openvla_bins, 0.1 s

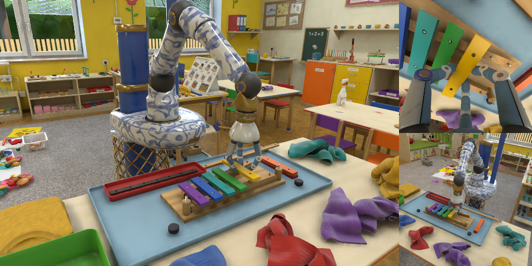R 131 103 861, -2 94 34, 84 -17 52, 32, tips 0 -29 147, 17 11 146, -19 11 145. Base. Camera 466, 1 -94 -34

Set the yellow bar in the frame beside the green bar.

128 128 128 128 128 128 30 128 128 128 128 128 128 128 128 128 128 128 128
